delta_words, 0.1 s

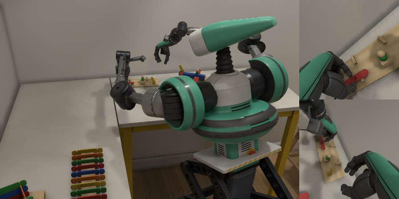R 74 675 1605, 0 100 1, -77 0 64, 27, tips 15 26 124, 23 68 125, 6 68 125, -10 40 66, -21 39 60. L -126 798 1605, -1 100 0, 11 0 -99, 7, tips 15 -31 124, 15 -63 125, 7 -43 74, -10 -40 66, -21 -39 60. Base. Camera 828, 0 50 87, 100 -1 0

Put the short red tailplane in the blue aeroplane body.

R right 0 close 1t500500500i500500500m500500500r500500500l500500500 L down 4 close 1t500500500i500501500m500500500r500500500l500500500 B500500500
